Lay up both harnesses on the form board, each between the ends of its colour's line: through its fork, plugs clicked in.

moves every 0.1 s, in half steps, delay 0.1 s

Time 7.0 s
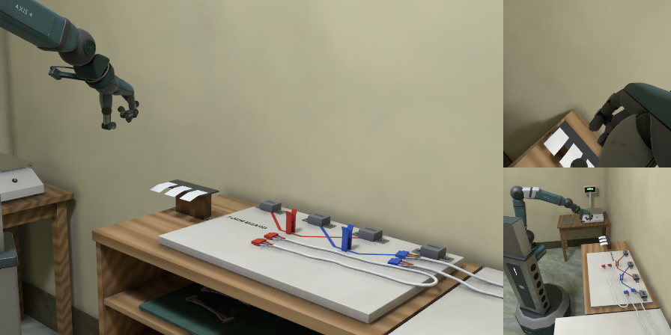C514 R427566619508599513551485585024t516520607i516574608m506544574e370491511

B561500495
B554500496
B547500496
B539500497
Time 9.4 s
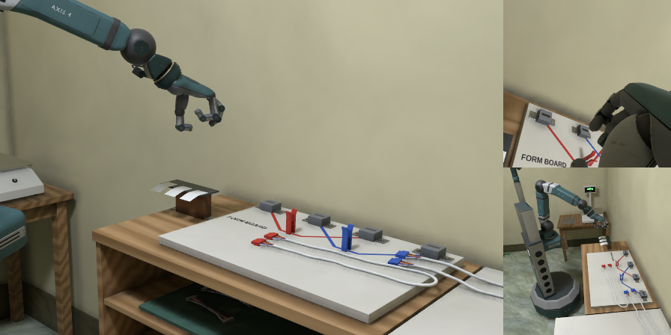C514 R477566607514599505593485534024t516520607i516574608m506544574e364491562

B511499436
B510499444
R500500500 B509499452
B507499461
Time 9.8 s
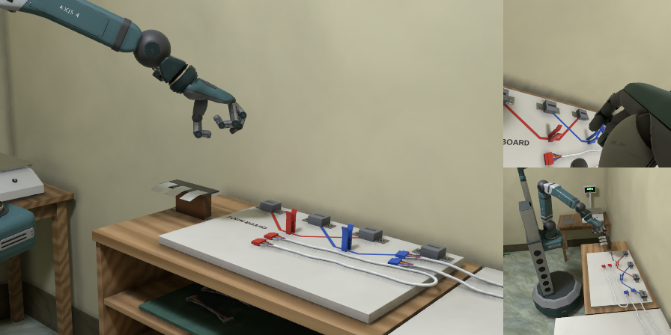C514 R488566588515599503597485516024t516520607i516574608m506544574e369491564

B505499469
B503499480
R500500500 B501499491
R499500502
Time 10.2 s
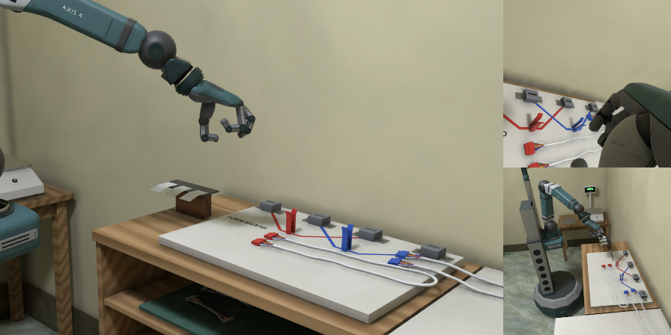C514 R491566579515599501598485508024t516520607i516574608m506544574e371491565

hold
hold
hold
R510530498485486495500 B500500500
R521558499472470489500
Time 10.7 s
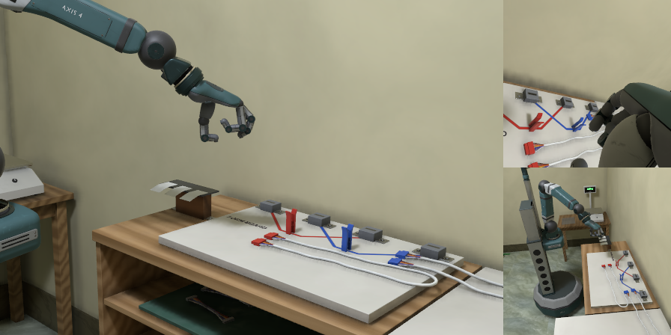C514 R491566579515599501598485508024t516520607i516574608m506544574e371491565

R526574501465466485500
R524572501465466485500
R522570500464466487500
R523572498462468486500
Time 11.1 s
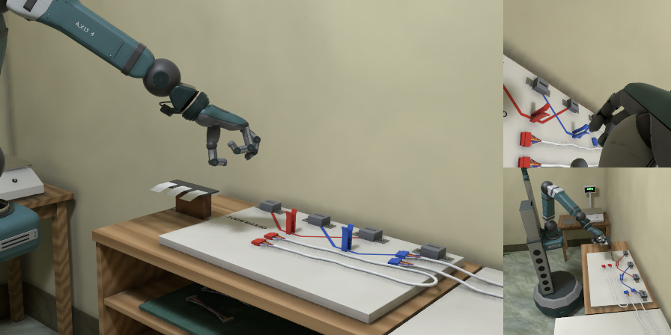C514 R496578578525596485593481531024t516520607i516574608m506544574e380492566

R523572498463468484500
R523572498463468484500
R523574498462470486500
R523574498460470485500
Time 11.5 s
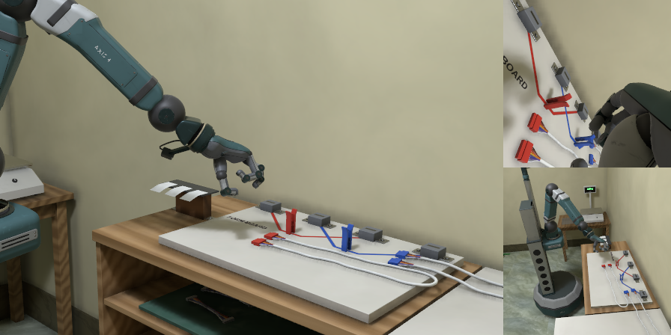C514 R501593577540586467580485558024t516520607i516574608m506544574e393496567

R523574498461472484500
R521568497463474484500
R512542499476484490500
hold
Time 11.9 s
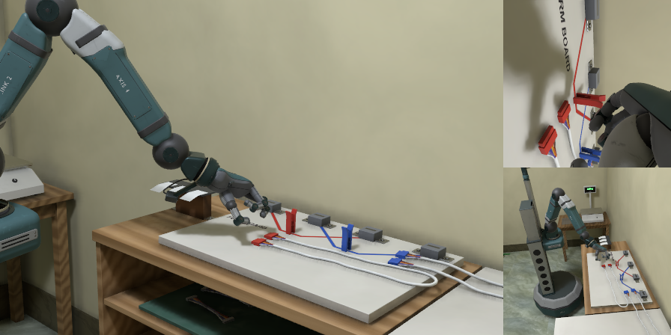C514 R508610576559567454563498578024t516520607i516574608m506544574e408503569

hold
R500500500
R503504499
R506516492500502500500
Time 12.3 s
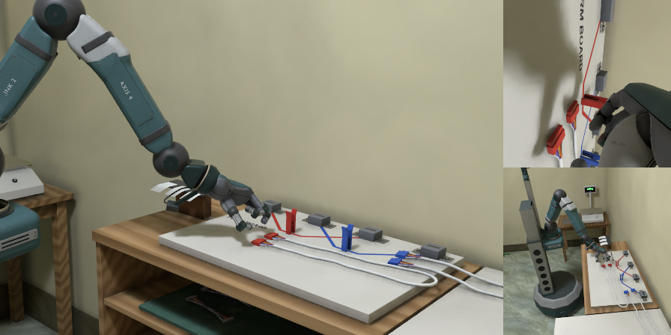C514 R508612576561564453561500579024t516520607i516574608m506544574e409504570

R510528485500504500500
R511532483
R508530488500502500500
R503524495500502500500
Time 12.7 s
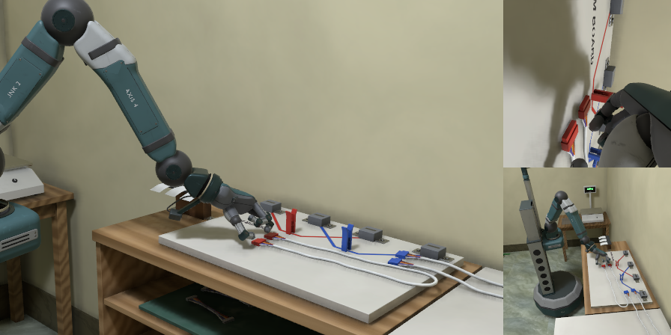C514 R510617573560564452562500578024t516520607i516574608m506544574e414506569

R500518496
R497510496
hold
Rt501505500i500495500
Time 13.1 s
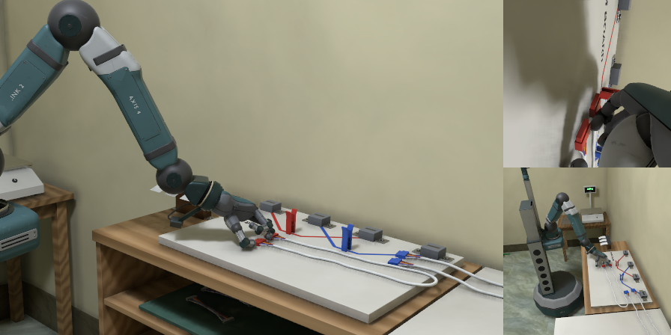C514 R510620572560564452563499577024t516520607i516574607m506544574e416508569

hold
Ri501495500
Ri501495500
Rt500501500
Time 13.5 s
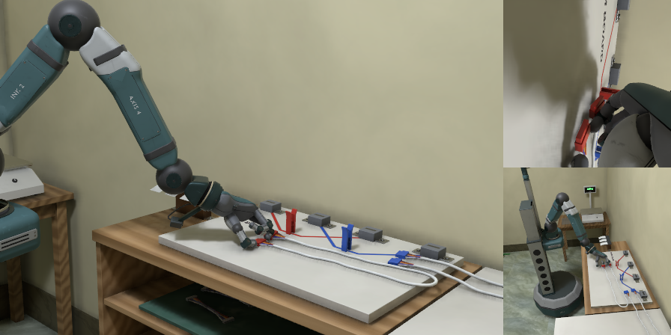C514 R510620572560564452563499577019t517524607i517572607m506544574e416508569

Rt500497500i501495500
Ri501495500
Ri501495500
Ri501495500
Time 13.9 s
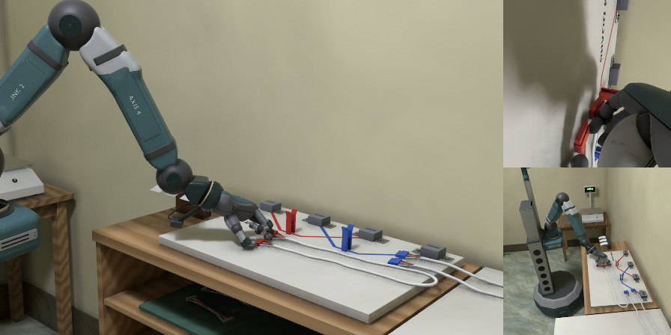C514 R510620573560564452563498577019t517523607i517570608m506544574e416508569

Ri501494500
hold
Ri501494499
Rt500502500i500499499
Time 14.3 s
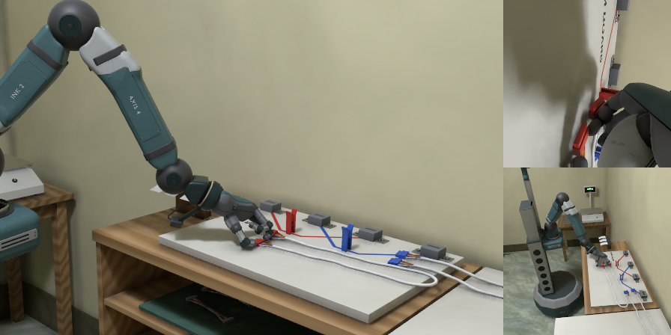C514 R510620573560564452563499577018t517522607i517566608m506544574e416508569

Rt500504499i500498498m500500498
Rt500505499m500500497
Rm500500497
Rt501504499i501496500m500500497
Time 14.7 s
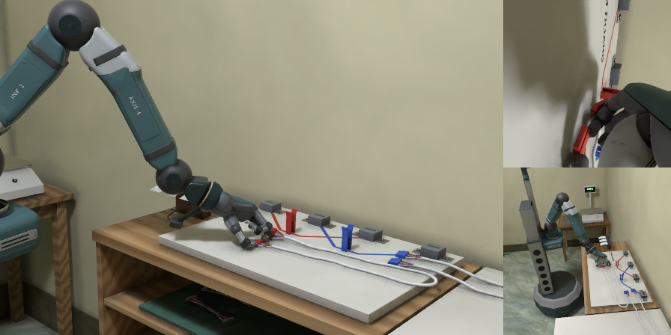C514 R510620572560564452563499577014t517525607i518563607m506544573e416508569

Ri501496499m500500497
Rm500500497
hold
Rm500500497
